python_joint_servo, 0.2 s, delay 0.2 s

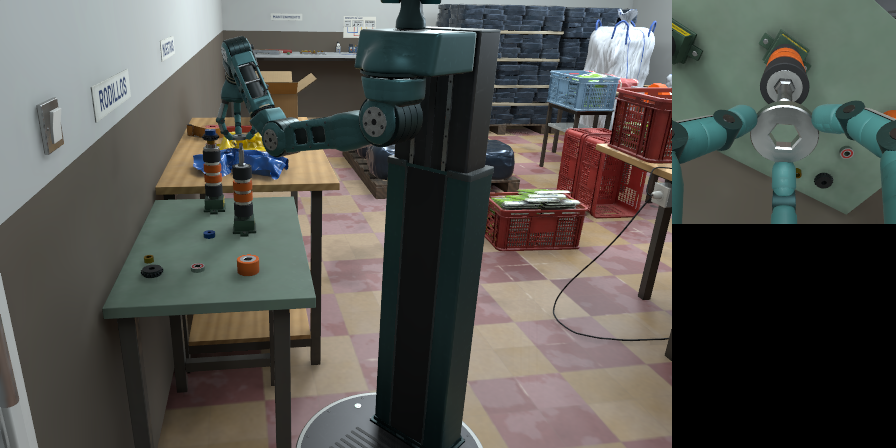R joints 89 69 77 -23 -109 -160, 45 -567 296, -1 -1 -100, 57 82 -1, 44, tips 0 -30 152, 27 15 152, -26 15 152. Torso joints 547. Base. Camera 1015 725 636, -68 -64 -36, -69 73 2
arm.servo_j([1.557, 1.197, 1.349, -0.410, -1.906, -2.790])
arm.gripper.move(0.044)
arm.move_thumb(0.000, -0.030, 0.152)
arm.move_index(0.027, 0.015, 0.152)
arm.move_middle(-0.026, 0.015, 0.152)
torso.move(0.547)
base.move(0.000, 0.000, 0.000)

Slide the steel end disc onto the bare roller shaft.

arm.servo_j([1.566, 1.103, 1.400, -0.404, -1.859, -2.770])
arm.gripper.move(0.030)
arm.move_thumb(0.000, -0.022, 0.149)
arm.move_index(0.015, 0.011, 0.149)
arm.move_middle(-0.014, 0.011, 0.149)
